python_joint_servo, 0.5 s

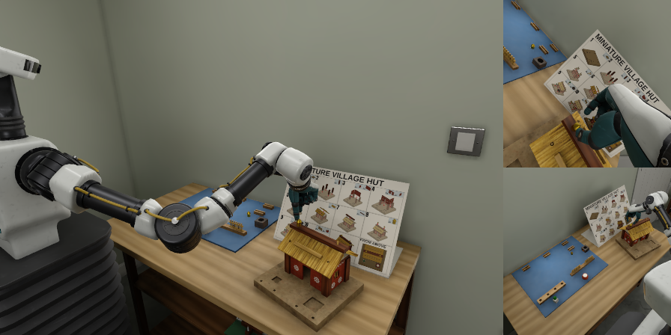R joints 37 63 74 76 -81 -29, 495 -594 214, 5 2 -100, 96 27 6, 15, tips 15 25 125, 15 69 125, 7 43 72, -10 40 65, -22 39 59. Torso joints 322. Base. Camera -269 -998 665, 75 57 -33, 59 -81 -5
arm.servo_j([0.653, 1.108, 1.294, 1.320, -1.414, -0.499])
arm.gripper.move(0.015)
arm.move_thumb(0.015, 0.025, 0.125)
arm.move_index(0.015, 0.069, 0.125)
arm.move_middle(0.007, 0.043, 0.072)
arm.move_ring(-0.010, 0.040, 0.065)
arm.move_little(-0.022, 0.039, 0.059)
torso.move(0.322)
base.move(0.000, 0.000, 0.000)

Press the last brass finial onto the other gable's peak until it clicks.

arm.servo_j([0.588, 0.910, 1.594, 0.922, -1.389, 0.101])
arm.move_thumb(0.015, 0.026, 0.125)
arm.move_middle(0.006, 0.044, 0.075)
arm.move_ring(-0.010, 0.041, 0.066)
arm.move_little(-0.021, 0.039, 0.059)
